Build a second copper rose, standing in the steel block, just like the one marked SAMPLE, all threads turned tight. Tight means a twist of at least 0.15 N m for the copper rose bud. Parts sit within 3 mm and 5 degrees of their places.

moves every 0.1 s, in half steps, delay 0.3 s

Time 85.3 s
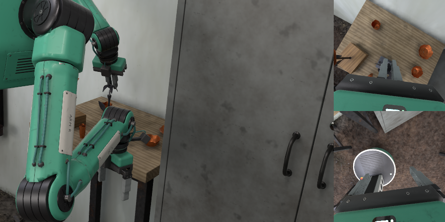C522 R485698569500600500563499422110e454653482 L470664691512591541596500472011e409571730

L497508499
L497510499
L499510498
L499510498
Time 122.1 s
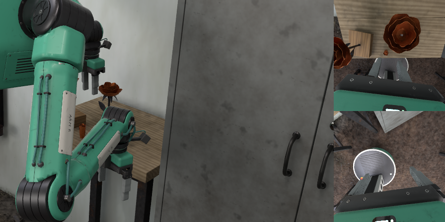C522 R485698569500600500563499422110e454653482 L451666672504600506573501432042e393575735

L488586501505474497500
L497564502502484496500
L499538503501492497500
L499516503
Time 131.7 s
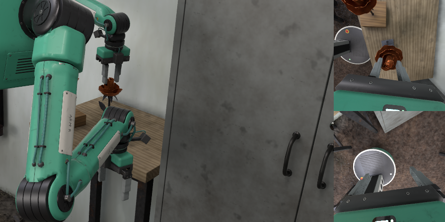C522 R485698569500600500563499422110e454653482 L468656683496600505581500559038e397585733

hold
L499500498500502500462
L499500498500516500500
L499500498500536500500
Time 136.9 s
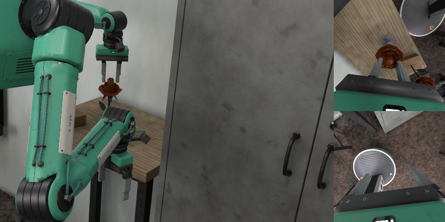C522 R485698569500600500563499422110e454653482 L468656683500600500402500481038e390598732

L499498498500568500500e501486504
L499498498502594499500
L499498498502608499500
L499498498500610500500e503480505
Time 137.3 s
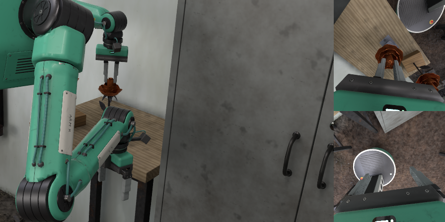C522 R485698569500600500563499422110e454653482 L468656683500600500400500499022e390598732

L499498498500610500500
L497498499500612500500
L497498499502610499500
L497498499502610499500e504482502
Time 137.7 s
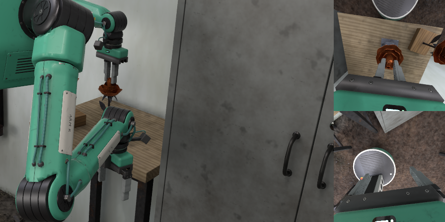C522 R485698569500600500563499422110e454653482 L468656683500600500427500568022e391594733

L499498498500612500500
L499498498500610500500
L499498498502610499500e508478502
L497498499502610499500
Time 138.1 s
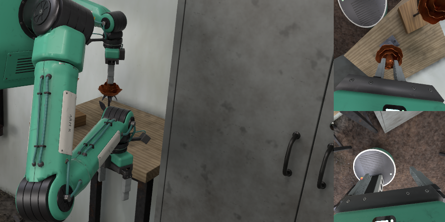C522 R485698569500600500563499422110e454653482 L468656683500600500498500600022e391590734

L497498499500610500500
L497498499500610500500
L499498498503612501500
L499498498502610499500
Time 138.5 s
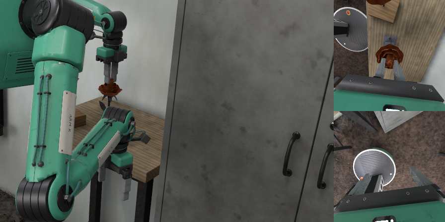C522 R485698569500600500563499422110e454653482 L468656683500600500569500572022e392586734

L499498498502610499500e506482501
L498498501502610499500
L500498500502610499500
L500498500500610500500
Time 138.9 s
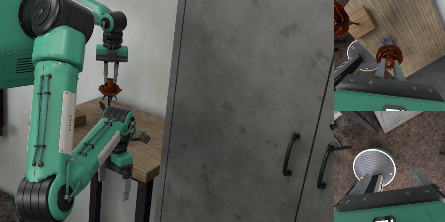C522 R485698569500600500563499422110e454653482 L468656683500600500600500501022e393584734

L499498498502610499500
L499498498502606499500e507482500
L499498498502582499500
L499498498500556500500
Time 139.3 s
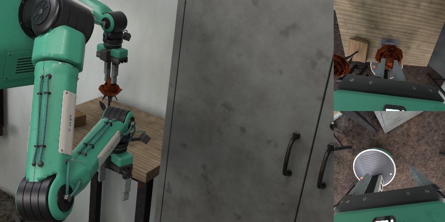C522 R485698569500600500563499422110e454653482 L468656683500600500571500429022e394581734

L497498499500528500500
hold
hold
hold
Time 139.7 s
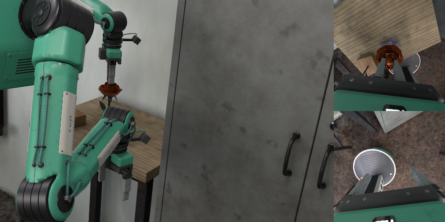C522 R485698569500600500563499422110e454653482 L468656683500600500528500404022e394578735

L499498498500484500516
L499498498500462500500
L499498498500432500500
L497498499500406500500
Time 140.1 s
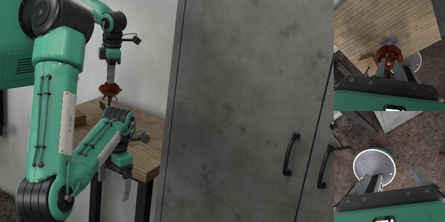C522 R485698569500600500563499422110e454653482 L468656683500600500524500403022e394578735

L497498499500392500500
L497500499500390500500e497512499
L499498498499388498500
L499498498499390498500
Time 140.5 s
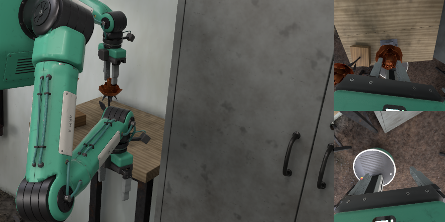C522 R485698569500600500563499422110e454653482 L468656683500600500571500429038e394580735

L499500498498390501500e496514501
L499500498498390501500
L499498498500390500500
L497498499500390500500
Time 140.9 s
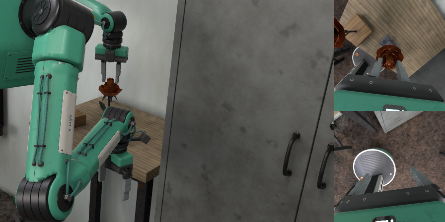C522 R485698569500600500563499422110e454653482 L468656683500600500600500501038e393583734

L497498499500392500500e497510499
L499498498499390498500
L499498498500390500500
L499500498500388500500
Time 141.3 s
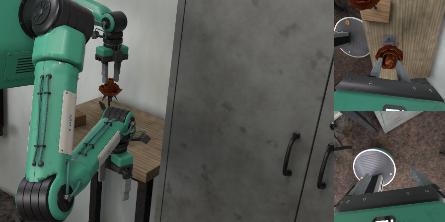C522 R485698569500600500563499422110e454653482 L468656683500600500569500572038e392587734

L499500498500390500500
L498498497500390500500e499512498
L497498499500390500500
L499498498500388500500
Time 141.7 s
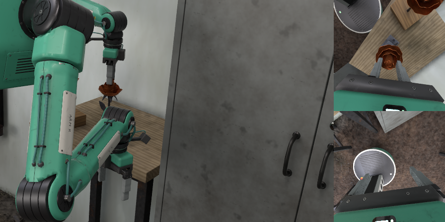C522 R485698569500600500563499422110e454653482 L468656683500600500497500600038e391590734

L499498498500388500500
L499498498500390500500e498516497
L497500499500390500500
L497500499500394500500
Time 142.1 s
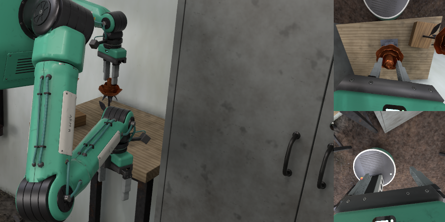C522 R485698569500600500563499422110e454653482 L468656683500600500427500568038e391593733

L499498498500416500500
L499498498500448500500
L499498498500474500500
hold
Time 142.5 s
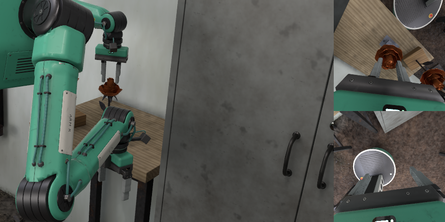C522 R485698569500600500563499422110e454653482 L468656683500600500400500499038e390597732

hold
hold
L499498498500516500462e504490502
L499498498500536500500
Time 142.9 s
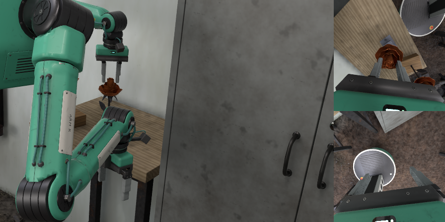C522 R485698569500600500563499422110e454653482 L468656683500600500402500481038e390598732

L499498498502568499500
L497500499502594499500
L497500499500608500500
L497500499500608500500e505478504
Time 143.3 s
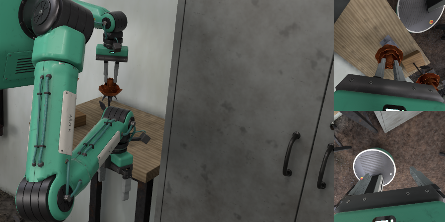C522 R485698569500600500563499422110e454653482 L468656683499600500400499499022e390597732

L499500498500610500500
L499500498500610500500
L499500498500610500500
L497500499500612500500
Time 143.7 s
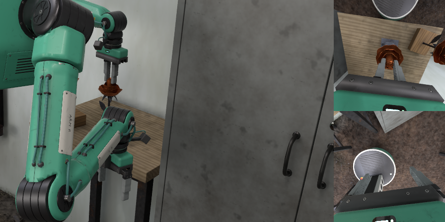C522 R485698569500600500563499422110e454653482 L468656683500600500427500568022e391593733

L497500499502610499500
L497500499502610499500e504480502
L499500498500610500500
L499500498500610500500
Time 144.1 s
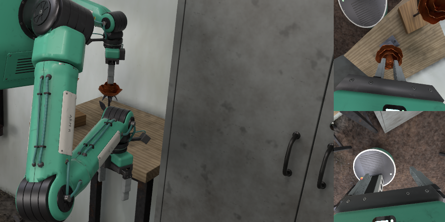C522 R485698569500600500563499422110e454653482 L468656683500600500497500600022e391590734

L499500498502610499500
L499500498502610499500
L499500498502610499500e504484502
L500500500502610499500
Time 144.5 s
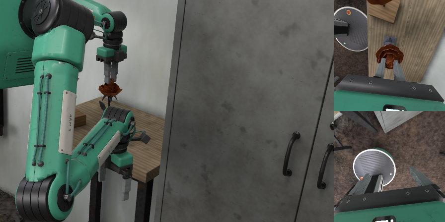C522 R485698569500600500563499422110e454653482 L468656683500600500569500572022e392587734

L498500501502610499500
L500500500502610499500
L499500498502612499500e506482501
L499500498502610499500
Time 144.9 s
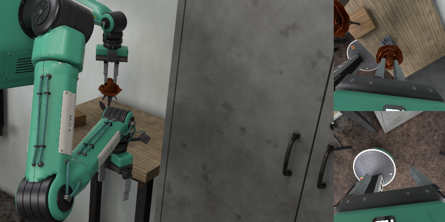C522 R485698569500600500563499422110e454653482 L468656683500600500599500512022e393584734

L499500498500610500500
L500500500500606500500
L497500499500582500500
L497500499502556499500
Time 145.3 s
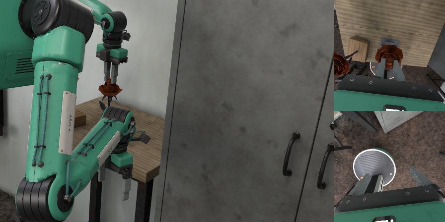C522 R485698569500600500563499422110e454653482 L468656683500600500571500430022e394581734

L497500499502526499500
L499500498500508500500
hold
hold
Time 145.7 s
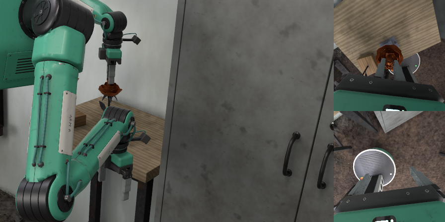C522 R485698569500600500563499422110e454653482 L468656683500600500529500404022e394579735

L497500499500484500516
L497500499500462500500e500500500
L499498498500430500500
L499496498500406500500
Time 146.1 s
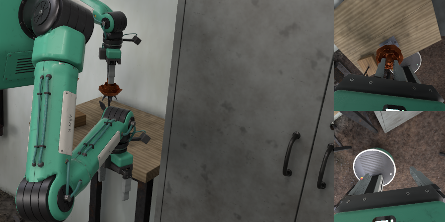C522 R485698569500600500563499422110e454653482 L468656683500600500526500403024e394579735

L499498498500392500500
L497498499499392498500e494514499
L500498500499390498500
L499500498500390500500
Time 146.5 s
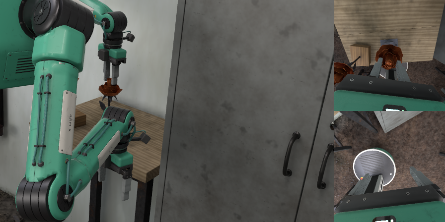C522 R485698569500600500563499422110e454653482 L468656683500600500565500424038e394580734

L499500498500390500500e502510499
L499498498500390500500
L497498499499390498500
L497498499499392498500
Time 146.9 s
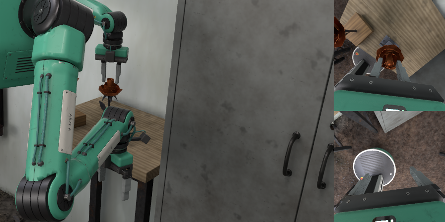C522 R485698569500600500563499422110e454653482 L468657683500600500600500502038e393583734

L497498499500392500500
L499498498500390500500
L501500497500390500500e499514498
L499500498500388500500
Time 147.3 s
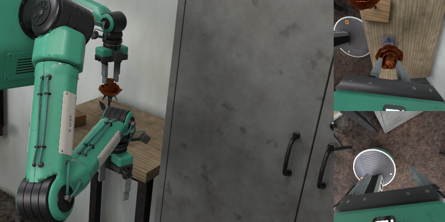C522 R485698569500600500563499422110e454653482 L468657683500600500576500565038e392586734

L499498498500390500500
L497498499499390498500e496514498
L497498499499390498500
L497500499500392500500
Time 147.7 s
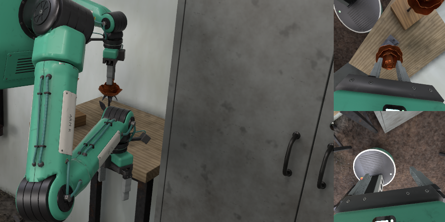C522 R485698569500600500563499422110e454653482 L468656683500600500507500600038e392589734

L499498498498390501500
L501498497500390500500e502514496
L499498498500390500500
L499498498500396500500
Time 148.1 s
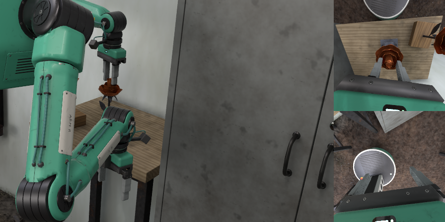C522 R485698569500600500563499422110e454653482 L468657683500600500434500575038e390593733

L497500499500416500500
L497500499500444500500
L499498498500474500500
L499498498
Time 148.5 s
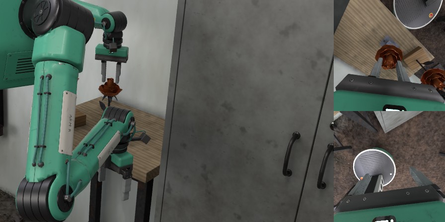C522 R485698569500600500563499422110e454653482 L468656683500600500400500499038e390596733

hold
hold
L499498498500516500462
L499498498500536500500
L499498498500568500500e501486504
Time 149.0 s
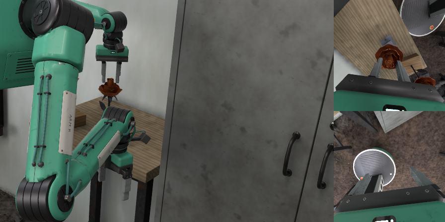C522 R485698569500600500563499422110e454653482 L468657683500600500402500482038e390598732

L497498499500594500500
L497498499500608500500
L497498499502610499500e503478505
L499498498502610499500
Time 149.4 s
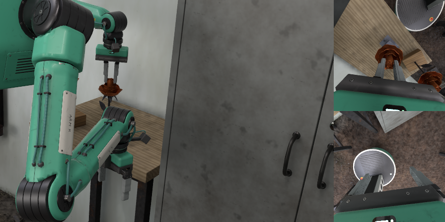C522 R485698569500600500563499422110e454653482 L468656683500600500400500499022e390597732

L499498498502610499500
L499498498500608500500
L499498498500608500500
L497498499502610499500e502480503
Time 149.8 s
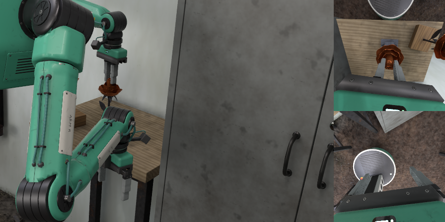C522 R485698569500600500563499422110e454653482 L468657683500600500434500575022e391593733

L497498499502610499500
L499498498502610499500
L499498498502610499500
L500498500502608499500e506484501
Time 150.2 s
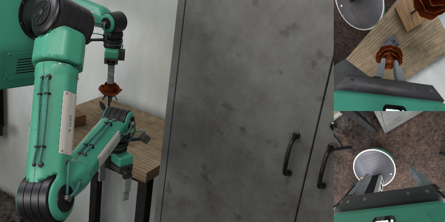C522 R485698569500600500563499422110e454653482 L468657683500600500496500600022e392589734

L500500500502610499500
L500498500502608499500
L497498499502610499500e506480501
L497498499502610499500
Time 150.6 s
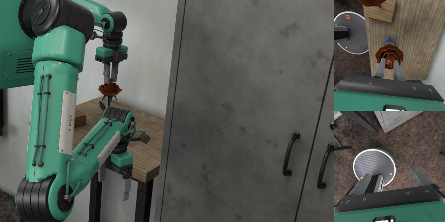C522 R485698569500600500563499422110e454653482 L468657683500600500575500566022e392586734

L499498498502610499500
L500498500502610499500
L500498500502610499500
L499498498502610499500
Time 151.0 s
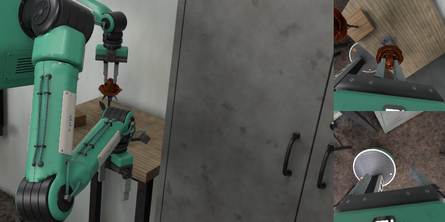C522 R485698569500600500563499422110e454653482 L468657683500600500600500494022e393583734

L499498498502604499500e507482500
L499498498500582500500
L497498499500554500500
L497498499500528500500
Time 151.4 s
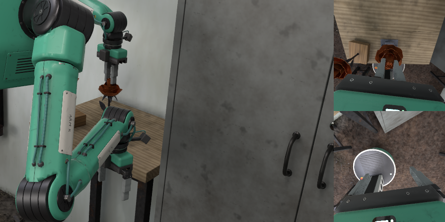C522 R485698569500600500563499422110e454653482 L468657683500600500566500425022e394581734

hold
hold
L499498498500484500516
L499498498500464500500
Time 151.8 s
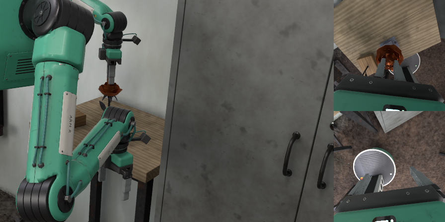C522 R485698569500600500563499422110e454654482 L468657683500600500528500404022e394578735

L499498498500434500500
L499498498500408500500
L497500499500394500500
L497500499500394500500e497510499
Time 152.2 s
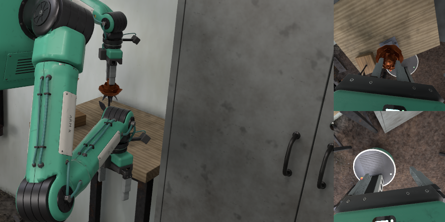C522 R485698569500600500563499422110e454653482 L468657683500600500538500408038e394579735

L499498498499392498500
L499498498499392498500
L497500499500392500500
L497498499500394500500e497512499
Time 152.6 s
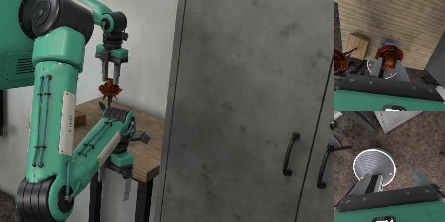C522 R485698569500600500563499422110e454653482 L468657683500600500584500446038e394582734

L499500498500392500500
L499498498499392498500
L499498498499392498500
L497498499500392500500e497510499
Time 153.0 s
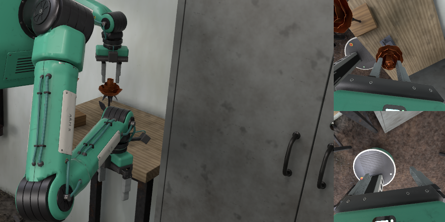C522 R485698569500600500563499422110e454653482 L468657683500600500596500529038e393584734

L499498498498392501500
L499498498500392500500
L499500498500394500500
L499500498500394500500
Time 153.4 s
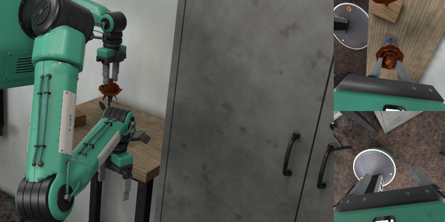C522 R485698569500600500563499422110e454653482 L468657683500600500556500583038e392588734

L499498498499394498500e496514498
L496498498500392500500
L497498499500392500500
L499500498500392500500e496518498
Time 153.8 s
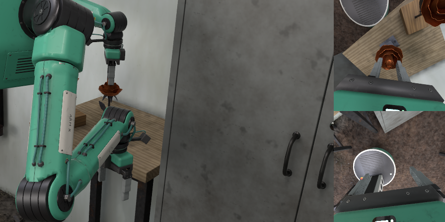C522 R485698569500600500563499422110e454653482 L468657683500600500473500596038e391591733

L499500498500394500500
L499498498500398500500
L499498498500418500500e499510498
L499498498500446500500
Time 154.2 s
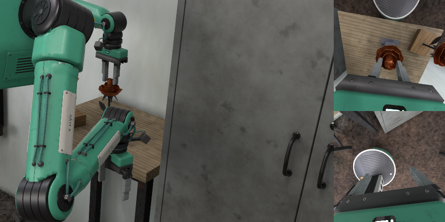C522 R485698569500600500563499422110e454653482 L468657683500600500414500550038e390595733

L499498498500472500500
hold
hold
L497498499500518500462
